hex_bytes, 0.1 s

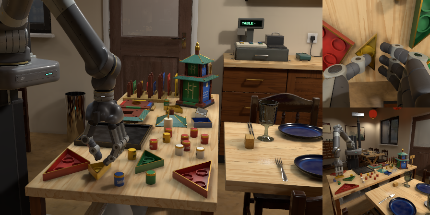R -166 452 1144, 0 100 0, 97 0 -25, 16, tips 0 -23 175, 30 17 177, 0 17 177, -30 17 177. Base. Camera 515, 0 25 97, 100 -2 0

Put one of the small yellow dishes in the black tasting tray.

800800800800800800E158007C281D80083E81180083F81180083F812800800800
